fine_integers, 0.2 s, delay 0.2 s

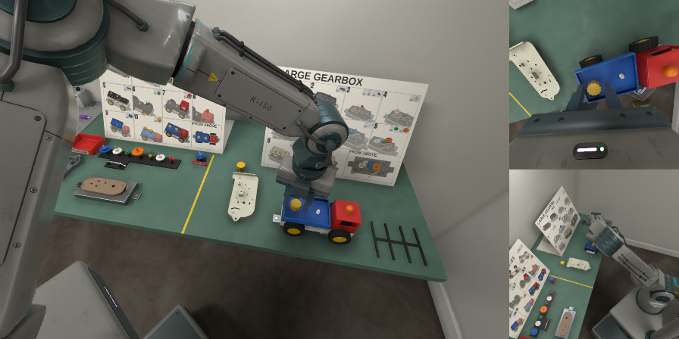R 572 -14 94, 0 0 -100, 33 -94 0, 37. Camera 266 -129 550, 51 42 -75, 67 -74 5
57174,-1435,9416,30955,5330,-23,3663

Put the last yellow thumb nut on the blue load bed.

57210,-1226,11018,30855,5863,-22,3663
